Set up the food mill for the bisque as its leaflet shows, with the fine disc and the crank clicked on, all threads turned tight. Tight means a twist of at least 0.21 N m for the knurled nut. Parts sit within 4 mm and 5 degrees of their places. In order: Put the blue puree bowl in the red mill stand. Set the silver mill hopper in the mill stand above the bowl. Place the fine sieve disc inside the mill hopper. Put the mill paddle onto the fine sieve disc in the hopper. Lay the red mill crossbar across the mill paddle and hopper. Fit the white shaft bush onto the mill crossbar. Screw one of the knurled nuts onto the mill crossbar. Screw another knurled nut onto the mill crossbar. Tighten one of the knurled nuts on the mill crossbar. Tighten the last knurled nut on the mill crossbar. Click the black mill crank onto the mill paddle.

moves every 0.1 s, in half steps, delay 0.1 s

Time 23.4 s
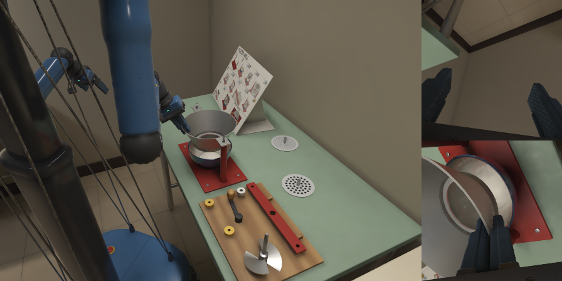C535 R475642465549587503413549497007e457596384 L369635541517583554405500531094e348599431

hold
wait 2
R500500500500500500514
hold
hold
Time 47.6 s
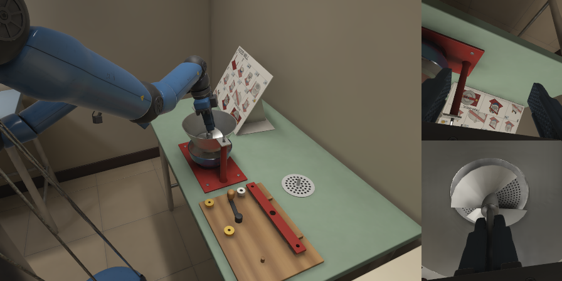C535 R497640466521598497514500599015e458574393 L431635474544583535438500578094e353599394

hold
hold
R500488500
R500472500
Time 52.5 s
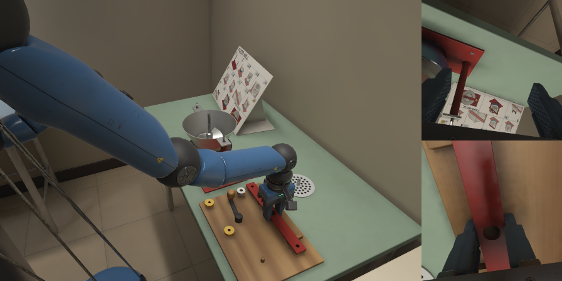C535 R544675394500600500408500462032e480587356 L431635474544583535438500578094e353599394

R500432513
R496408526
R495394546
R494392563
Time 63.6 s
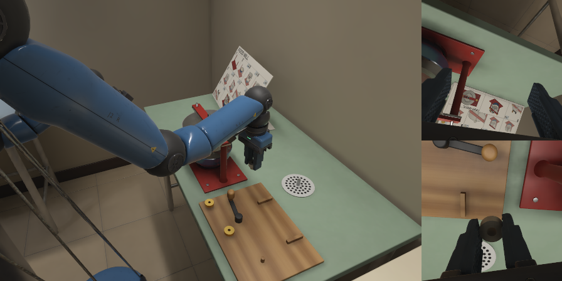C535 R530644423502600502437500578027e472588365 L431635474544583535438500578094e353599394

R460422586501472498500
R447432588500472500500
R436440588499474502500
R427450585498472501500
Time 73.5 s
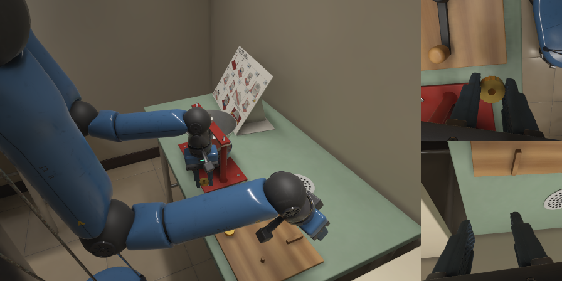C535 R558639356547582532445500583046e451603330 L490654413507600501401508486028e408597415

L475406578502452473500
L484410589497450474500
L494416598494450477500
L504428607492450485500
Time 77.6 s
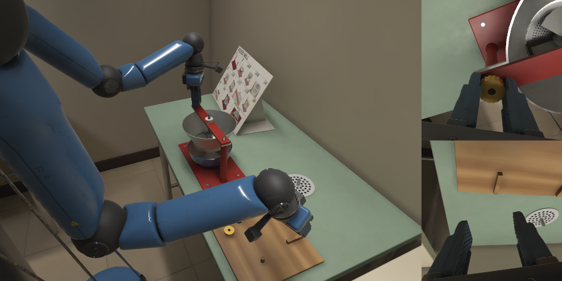C535 R547643362536587534431500572052e448603331 L484630495501600500487500401028e419585449

R419542547474436517500
R420542543473436515500
R422542537472438510500
R423540534471438506500
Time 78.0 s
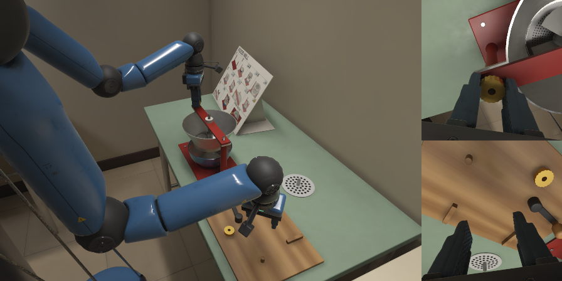C535 R529653372509596526405500532052e448603333 L484630495501600500487500401028e419585449

R427540528472442504500
R439538524475448501500
R456532516482462499500
R474522509488476498500
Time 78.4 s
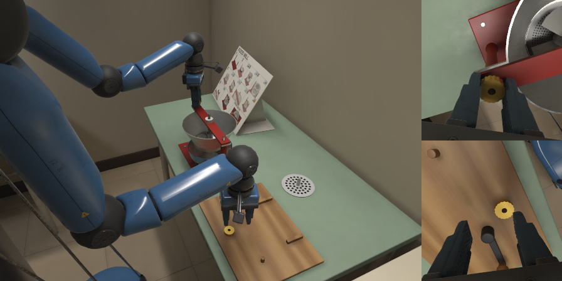C535 R513662379499600506401500488052e445603335 L484630495501600500487500401028e419585449

R491510503494488498500
R499502502
hold
hold
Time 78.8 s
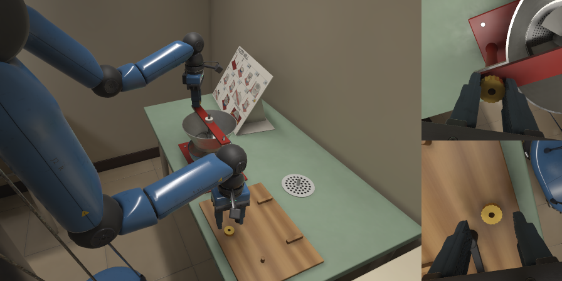C535 R510665380500600500403500476052e444604335 L484630495501600500487500401028e419585449

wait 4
R502510501
R502522501
R500532500
R500538500
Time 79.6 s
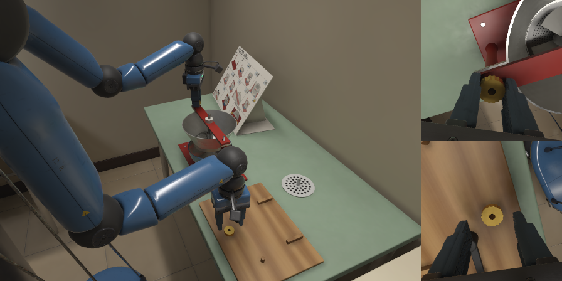C535 R510667380500600500403500477052e444603335 L484630495501600500487500401028e419585449

R500534500
R500526500502500501460
R499518502502500501460
R499510502500500500460
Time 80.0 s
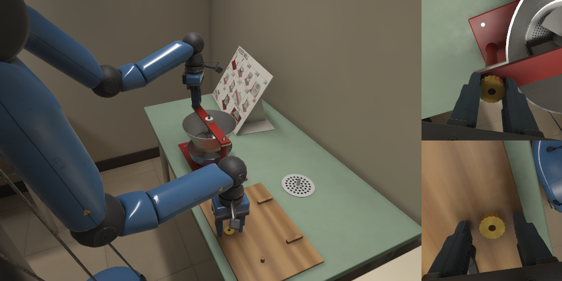C535 R510675380500600500403500477052e445603335 L484630495501600500487500401028e419585449

R500504500500500500460
R502500501500500500467
hold
R500500500
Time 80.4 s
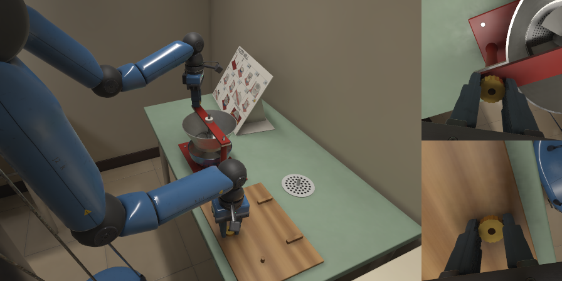C535 R510676380500600501403500477029e445603335 L484630495501600500487500401028e419585449

hold
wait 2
R500482500
R502462501500498500500
R513442506500492500500
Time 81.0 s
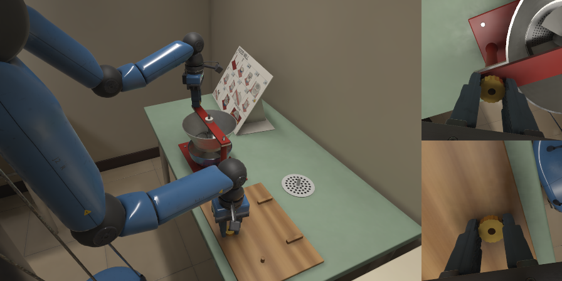C535 R510674380500600501403500477029e445603335 L484630495501600500487500401028e419585449

R528428517500482500500
R546426541500466500500
R559432561498450501500
R561436576498444501500
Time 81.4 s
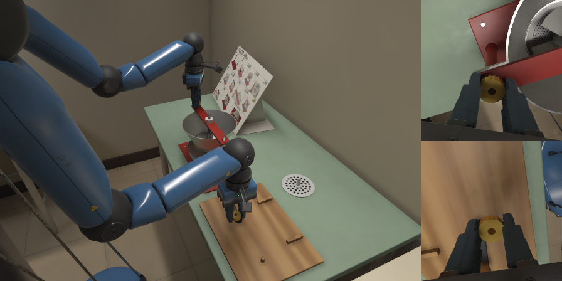C535 R514662383500600501406500466029e450602339 L484630495501600500487500401028e419585449

R555438587500442500500
R543438594502442501500
R528438596502442501500
R508438598501442498500
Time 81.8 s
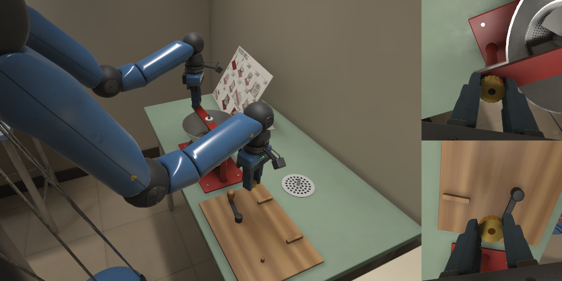C535 R528646403499600500433499426029e466595354 L484630495501600500487500401028e419585449

R489438599501442498500
R464442592500442500500
R443446581500444500500
R428454566500446500500
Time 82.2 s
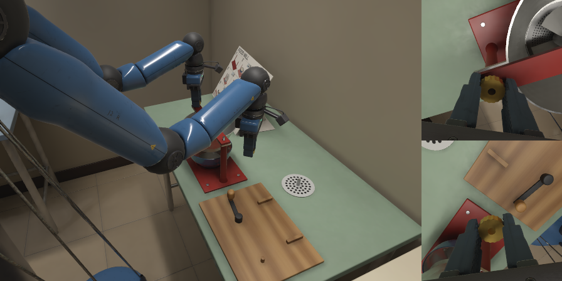C535 R525632424500600500472500404029e471587367 L484630495501600500487500401028e419585449

R423462550499452502500
R436478531501464502500
R458492517501476502500
R479500506500488500500
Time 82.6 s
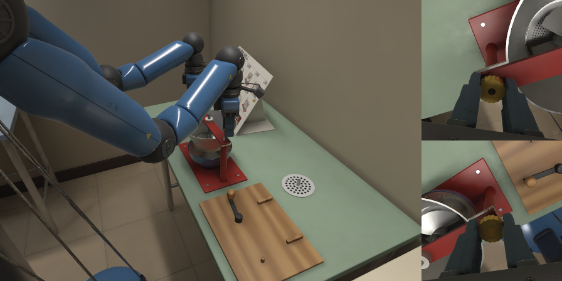C535 R510624436500600500508500400029e466586373 L484630495501600500487500401028e419585449

hold
hold
hold
R502500501
R502504501
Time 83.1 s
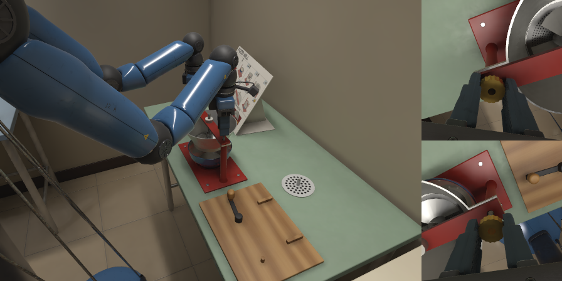C535 R507624437500600500514500401029e465587373 L484630495501600500487500401028e419585449

R502508501
R502510501
R502510501
R502510501
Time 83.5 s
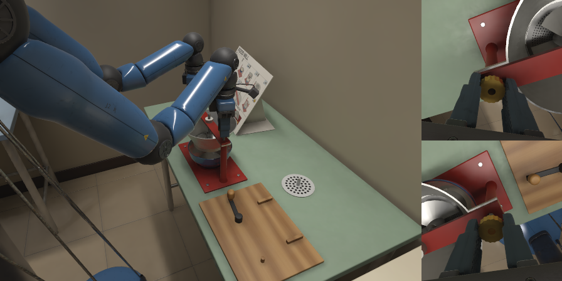C535 R508626437500600500513500401029e465587373 L484630495501600500487500401028e419585449

R500510500
R500510500
R500510500
R500508500
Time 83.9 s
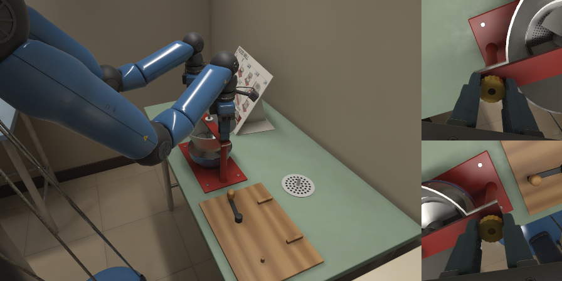C535 R508628437500600500513500401029e464587372 L484630495501600500487500401028e419585449

R499508502
R499510502
R502508501
hold
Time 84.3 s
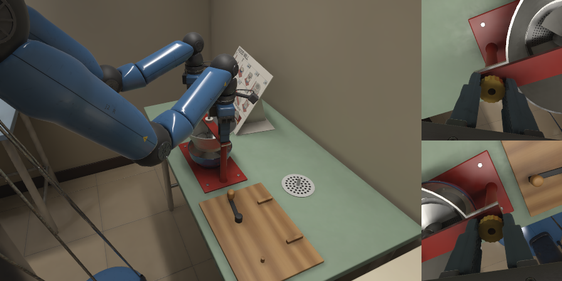C535 R508630437500600500513500401029e464588372 L484630495501600500487500401028e419585449

R500502500
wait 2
R500502500499526502500 L500504500502526501500
R500502500499556502500 L500504500502556501500
R499502502500582500500 L500504500500582500500
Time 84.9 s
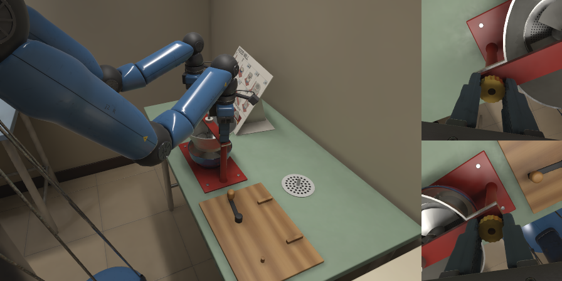C535 R508630437500600500499500400029e464588372 L484630495501600500473500404028e419585449

R499504502500602500500 L500504500500602500500
R501504502499610502500 L500504500500610500500
R501504502499612502500 L500504500500612500500
R501504502499612502500 L501504498499612502500
